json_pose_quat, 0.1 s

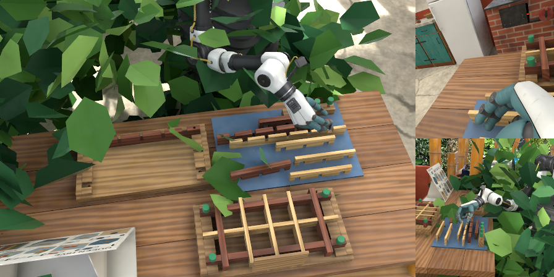R 558 -294 119, 58 55 -60, 69 -72 0, 23, tips 15 28 124, 24 66 125, 7 66 125, -10 41 66, -21 39 60. Base. Camera 771 -1082 1172, -36 41 -84, 78 62 -4
{"arm": {"position": [0.558, -0.294, 0.119], "rotation": [0.167, -0.829, -0.333, -0.416], "gripper": 0.023, "thumb": [0.015, 0.028, 0.124], "index": [0.024, 0.066, 0.125], "middle": [0.007, 0.066, 0.125], "ring": [-0.010, 0.041, 0.066], "little": [-0.021, 0.039, 0.060]}, "base": [0.000, 0.000, 0.000]}

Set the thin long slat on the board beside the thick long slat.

{"arm": {"position": [0.557, -0.294, 0.119], "rotation": [0.167, -0.829, -0.333, -0.417], "ring": [-0.010, 0.041, 0.065]}, "base": [0.005, 0.010, 0.034]}
